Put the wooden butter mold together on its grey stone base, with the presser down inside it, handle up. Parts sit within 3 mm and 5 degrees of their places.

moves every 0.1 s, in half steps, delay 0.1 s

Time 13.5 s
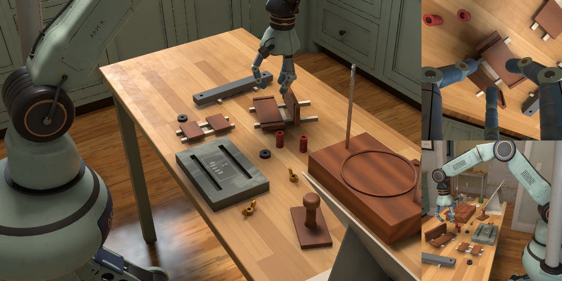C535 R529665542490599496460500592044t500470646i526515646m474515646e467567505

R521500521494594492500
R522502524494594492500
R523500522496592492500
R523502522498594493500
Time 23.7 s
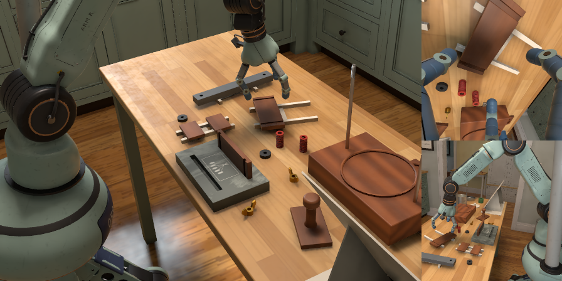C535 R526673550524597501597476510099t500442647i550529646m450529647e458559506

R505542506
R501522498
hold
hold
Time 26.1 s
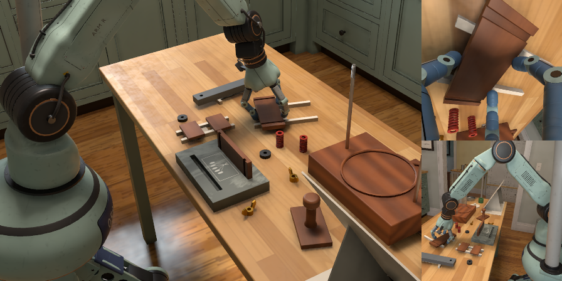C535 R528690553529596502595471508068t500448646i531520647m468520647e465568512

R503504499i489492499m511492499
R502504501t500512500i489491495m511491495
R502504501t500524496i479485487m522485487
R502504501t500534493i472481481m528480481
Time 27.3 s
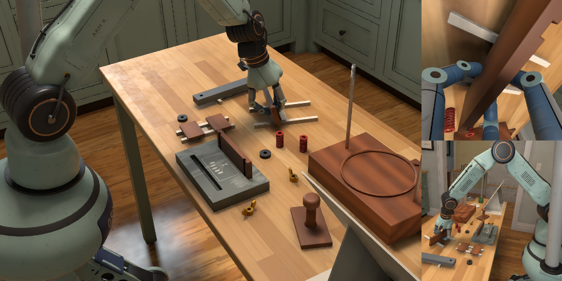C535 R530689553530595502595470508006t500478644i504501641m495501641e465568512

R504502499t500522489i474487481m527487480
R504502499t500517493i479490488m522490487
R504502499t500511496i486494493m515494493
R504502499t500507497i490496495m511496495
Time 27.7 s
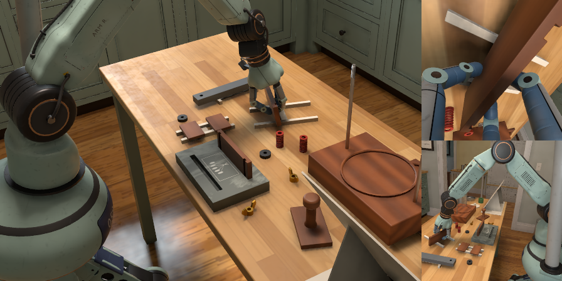C535 R531689553530595502595470508006t500478645i504501644m494501644e465568512

Rt500504498i493497496m508497496
Rt500502499i496498498m506498497
R503500499499500502500t500501500i497499499m504499498
R503494499500500508500t500500501i498500499m502500499
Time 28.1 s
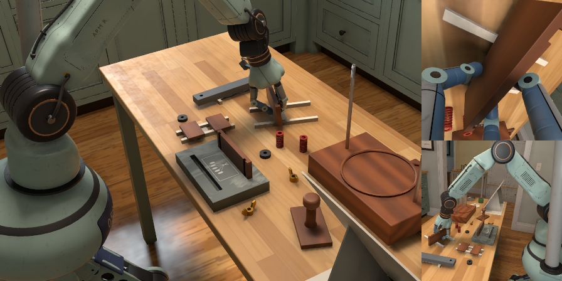C535 R531689553530596502595470508008t500478645i506503645m494503645e465568512

R503488499498500512500t500499501i499500500
R504482501499500516500m502500500
R504478501498500520500m502500500
R504478501497500524500i499500500m501500500
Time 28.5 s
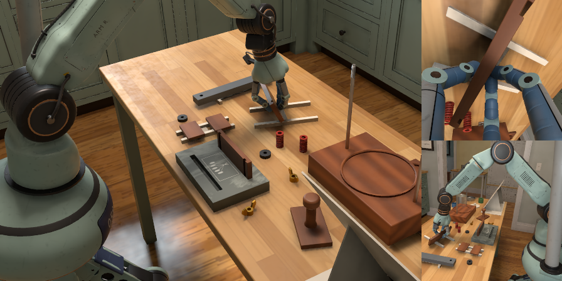C535 R532686553520598502598480508010t500476646i507503646m493503646e466569511

R502480501498500520500
R502484501499500516500
R502490501
hold
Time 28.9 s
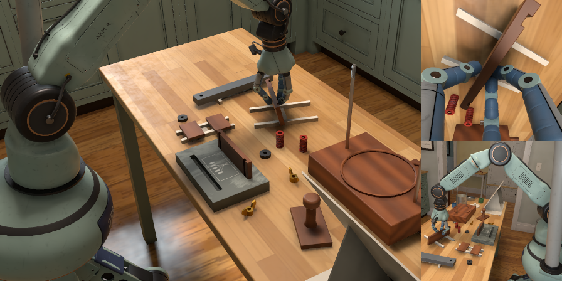C535 R532682553506600500599494508011t500476646i507503647m493504646e469571511

Ri512507500m489507500
hold
Rt500501500i497499499m503499499
Rt500508497i484491494m516491494
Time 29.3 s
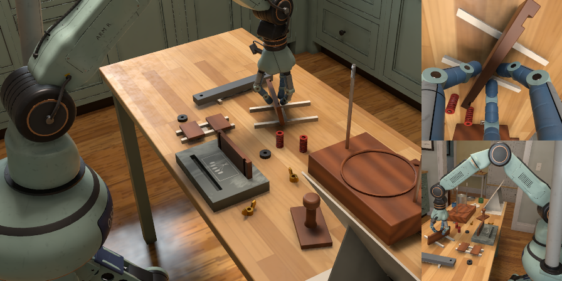C535 R532682553506600500600494508023t500476646i516508646m485509646e469572511

Rt500509500i496498500m504498500
Rt500506501i501501501m498501501
Rt500505497i493495495m507496495
R500500500t500511493i482487486m518488486
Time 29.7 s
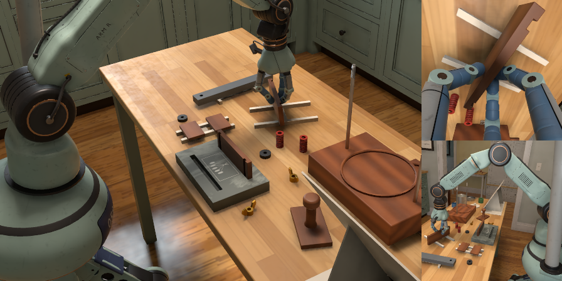C535 R532682553506600500600494508010t500481647i508506646m492506646e469572511

Rt500517489i478485482m522485482
hold
R500486500t500518491i479488484
R500470500m520487484
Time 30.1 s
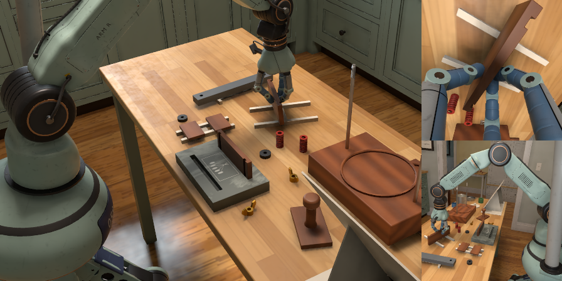C535 R532682553506600500600494508005t500481645i506504644m495504643e469572511

R494444492499498502500
R487420481499496504500
R469424457495492509500
R449442428491488514500
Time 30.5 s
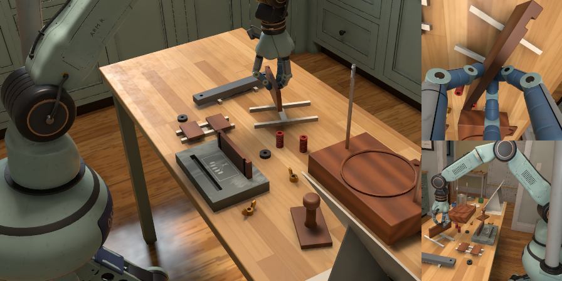C535 R529668550504600499599496510005t500481645i506504644m495504643e465566508

R436464409490486518500
R432480402490486520500
R430490401490484520500
R431494399490484520500
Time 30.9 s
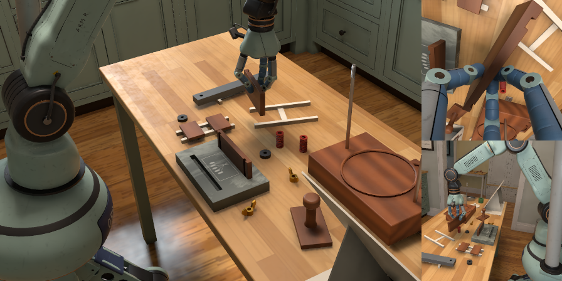C535 R515661530492599493597509521005t500481645i506504644m495504643e457556499

R431498399491484522500
R429502398491484522500
R428508400491486522500
R430516401491486522500
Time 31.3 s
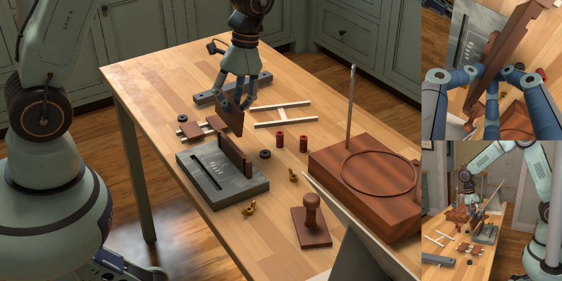C535 R500661508479597485592524531005t500481645i506504644m495504643e450549490

R441534415494486519500
R458554439496490513500
R475556465495494509500
R490546486
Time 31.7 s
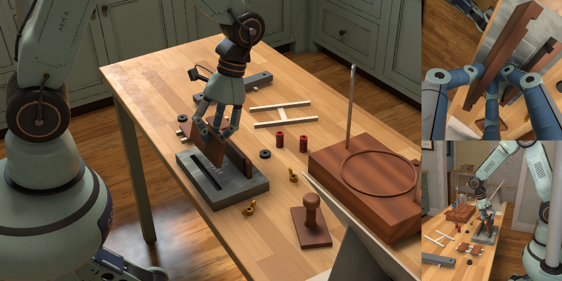C535 R488670492469593480585536537005t500481645i505504644m495504643e450549486

R497528497
R498512499
R500502500
hold
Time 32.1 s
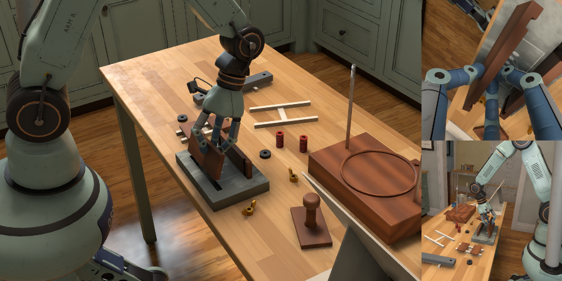C535 R488675491469592478585537538005t500481645i505504644m495504643e454551487

hold
R501506498503500499500
R501512496503500497500
R501516496
R500518500
R499514504502500501500
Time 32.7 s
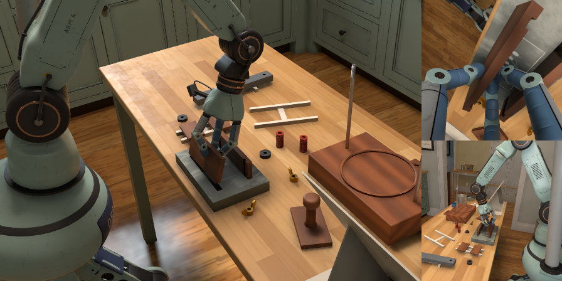C535 R488677490470593479585536538005t500481645i505504644m495504643e455552487

R498508508
R498506506506500502500
R500506500510500503500
R502504494509500497500
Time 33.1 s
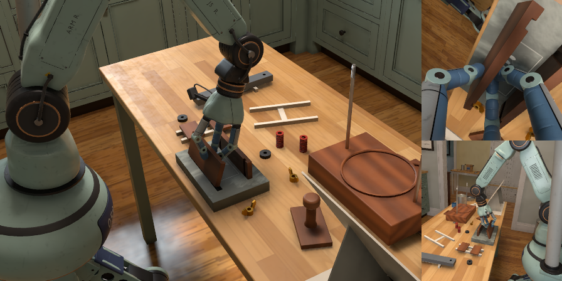C535 R488680492469593482585536539005t500481645i506504644m495504644e456553487

R497500495510500486500
R493498496510500480500
R491500495509500478500
R490504493510500476500
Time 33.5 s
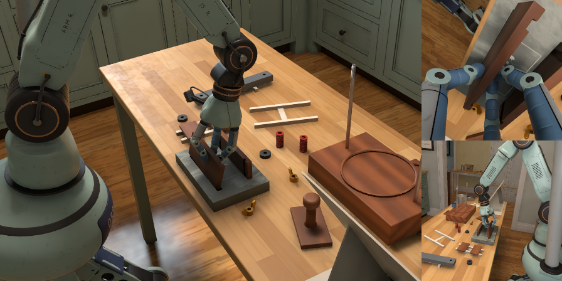C535 R487680491477597489587526542005t500481645i505504644m495504644e452550485

R488506492512500476500
R488510492511500478500
R489512495507500483500
R494508498505500491500
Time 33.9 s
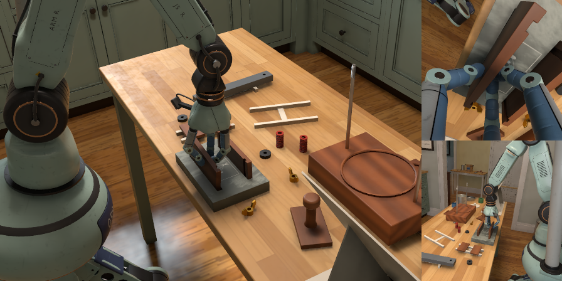C535 R485681489494600497590507543005t500481645i505504644m495504644e444545482

hold
R498508499
hold
hold
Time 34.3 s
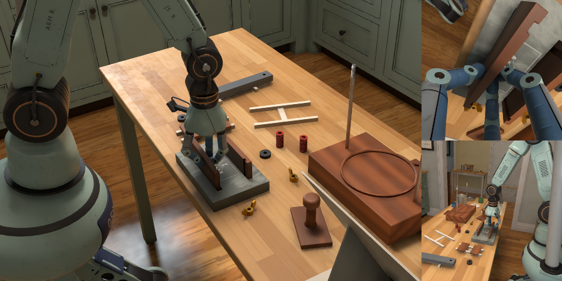C535 R485681489498600499590502543005t500481645i505504644m495504644e442544481

R500500500497500503500
R502486501496500505500
R508478502491498516500
R515476505480496530500
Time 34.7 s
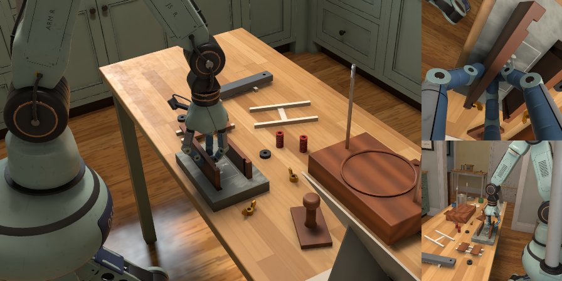C535 R485679489494600497590506543005t500481645i505504644m495504644e442544481

R521484506477496535500
R520488504480496531500
R510492501490498520500
R504496501496500507500
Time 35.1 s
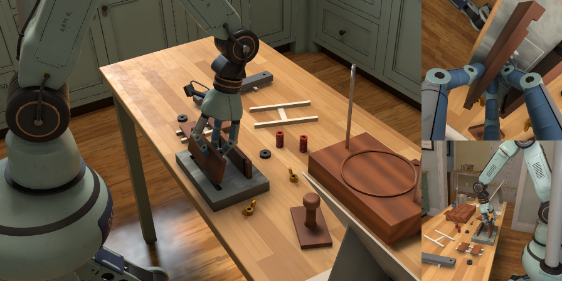C535 R488676490472594482584533543005t500481645i505504644m495504644e451549485

R500500500
hold
hold
R500504500503502503500
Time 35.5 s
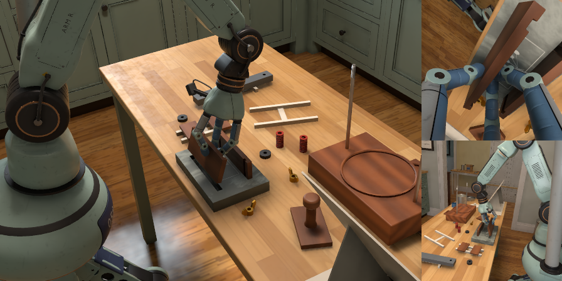C535 R488675490471594481584534542005t500481645i505504644m495504644e453550486

R501508498506504506500
R501510498506504506500
R501510498
R500512500
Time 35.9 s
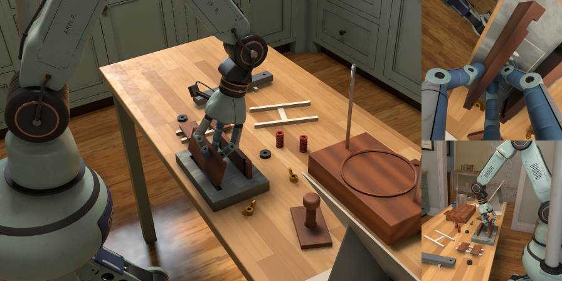C535 R488677489467593485584536542005t500481645i505504644m495504644e455552485

R500516500
R501514496
R505510491498500499500
R504506493494500498500
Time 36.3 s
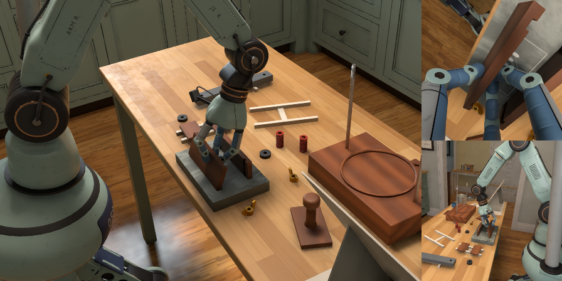C535 R489680489467593485584536542005t500481645i505504644m495504644e457553486

R502506501491500495500
R500506500497500491500
R497502497503500484500
R493500496509500478500
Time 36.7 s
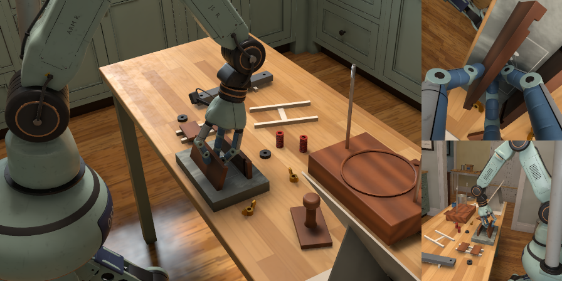C535 R489681489472594482585533540005t500481645i506503644m495503643e457553487

R489502495512498476500
R487504494512500476500
R487508494512500476500
R487510494511500478500
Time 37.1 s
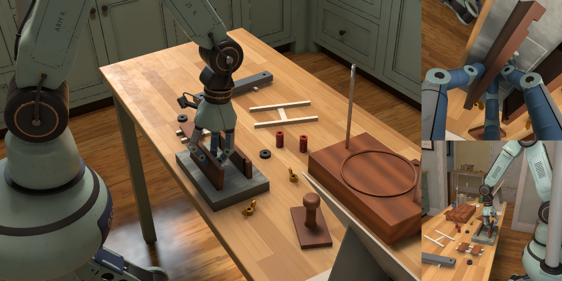C535 R487681488488599490590515542005t500481645i505503644m495504643e449548484

R489512496507500483500
R494506498503500490500
R498502499
hold
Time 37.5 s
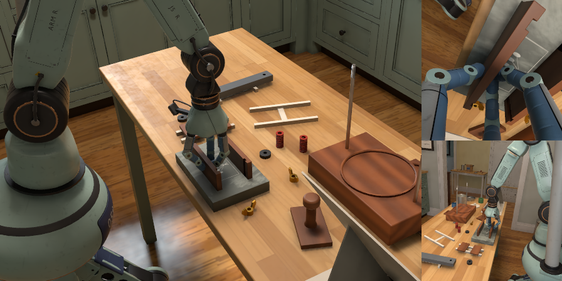C535 R486683488499600494590504543005t500481645i505504644m495504644e444545482

hold
Rt500493499i503501500m496502501
Rt500484503i507504501m492504502
Rt500481504i507504501
Rt500480503i508505502m492505502
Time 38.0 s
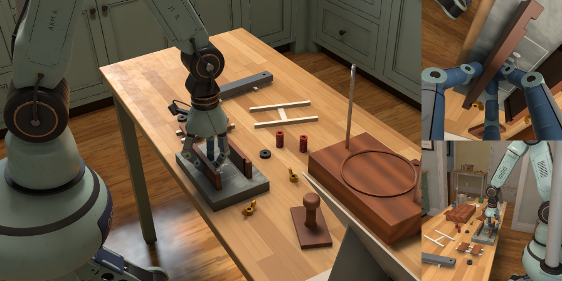C535 R486683488499600494590504543009t500478645i507504644m494504644e444545482

Rt500483500i508504502m492504501
Rt500485499m494503501
Rt500485498
hold
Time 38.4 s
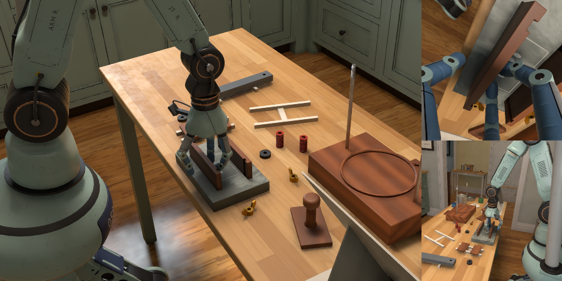C535 R486683488498600494590504543043t500451648i517510646m483510646e444545482

hold
Rt500498500
hold
hold
R500486500
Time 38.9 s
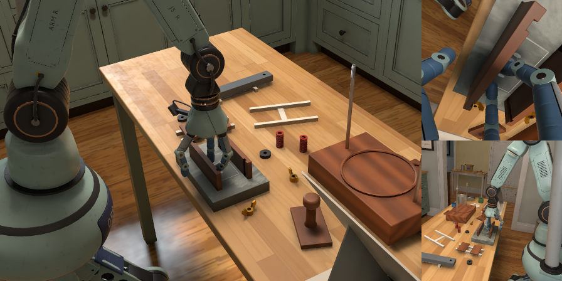C535 R486683488498600494590504543052t500440646i518510646m482510646e444545482

R500470500
R500452500
R500442500
R500450500
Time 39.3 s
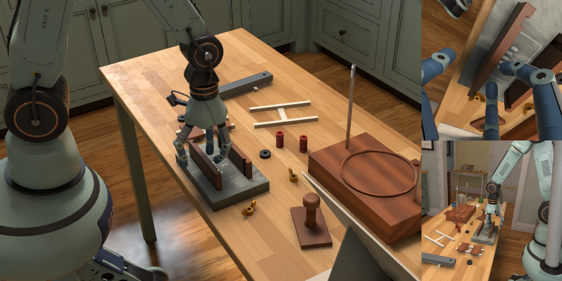C535 R486675488499600494590504543052t500440646i518510646m482510646e438543481

R500464500
R500482500
hold
hold
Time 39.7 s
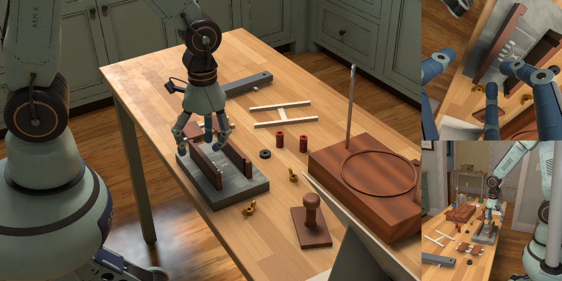C535 R486668488499600494590504543052t500440646i518510646m482510646e431540480

hold
B498497502
B495492505
B491486509
B488480513
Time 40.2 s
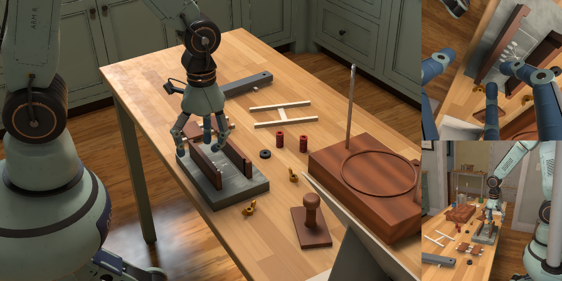C535 R484669487498600494590504544052t500440646i518510646m482510646e430540478

B485474516
B483471518
B481468520
B480465522
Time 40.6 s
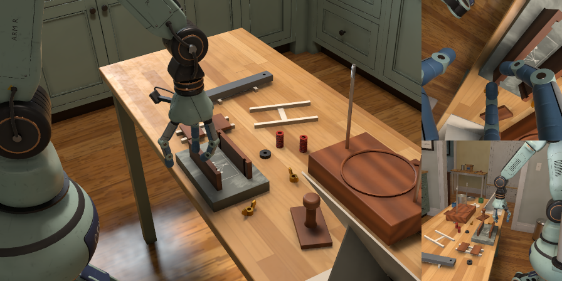C535 R478669478499600494588504548052t500440646i518510646m482510646e425540468

B479464523
B479464523
B479465523
B481467522
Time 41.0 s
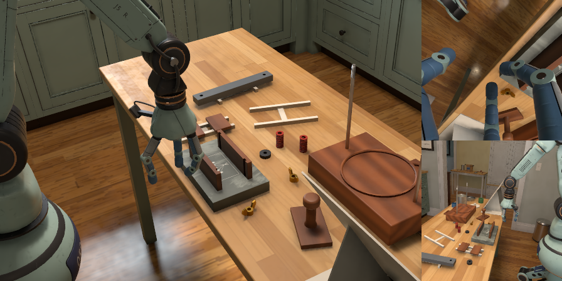C535 R470668466499600494584504554052t500440646i518510646m482510646e418540453

B482469520
B484473517
B487477514
B490483511
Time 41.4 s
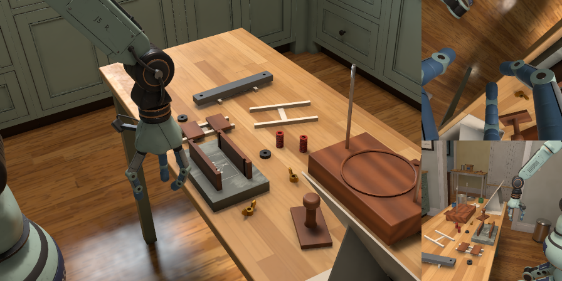C535 R463668456500600494581504559052t500440646i518510646m482510646e412540439

B493488508
B496494504
hold
hold
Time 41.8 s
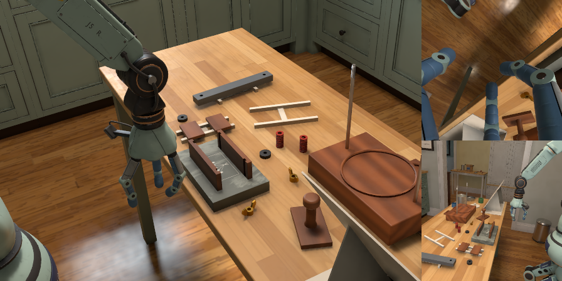C535 R462668452500600494580504560052t500440646i518510646m482510646e410540433

hold
hold
R499500502
R503500518501502498500
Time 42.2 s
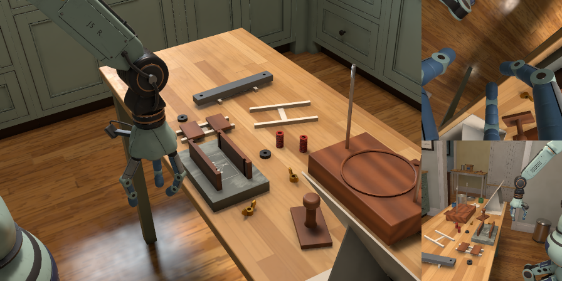C535 R462668453500600494580504560052t500440646i518510646m482510646e410540433

R507500538501504496500
R513500565504506495500
R517500587504506493500
R521502607506508494500
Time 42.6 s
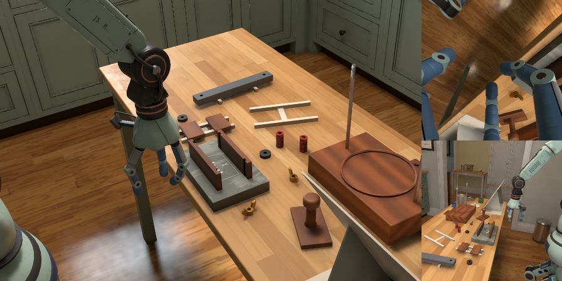C535 R464668463503600495582501558052t500440646i518510646m482510646e412541435

R523502616507510492500
R524502620507510492500
R523502622509510492500
R523502622509510490500
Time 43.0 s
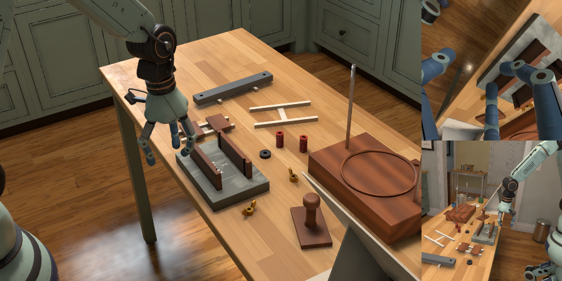C535 R469669488508600499585494552052t500440646i518510646m482510646e419545445

R522502620509510490500
R524504620509510492500
R524508620509510492500
R524512620511510491500
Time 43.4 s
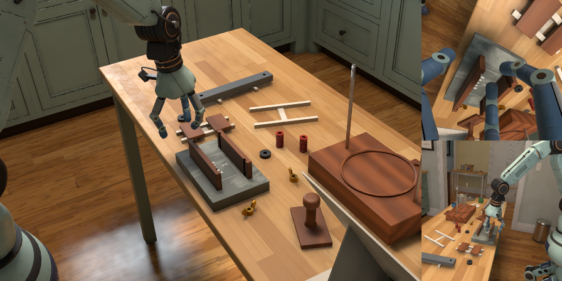C535 R474669515514599503589486544052t500440646i518510646m482510646e424552458

R523516616511510491500
R519534596509508492500
R513552567506504495500
R508552534503502497500
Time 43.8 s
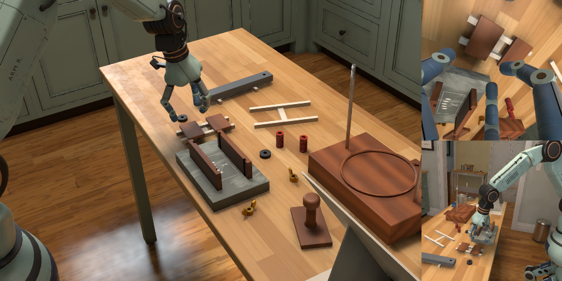C535 R478675537520598507590479537052t500440646i518510646m482510646e428562472

R503540509
R500522500
hold
hold
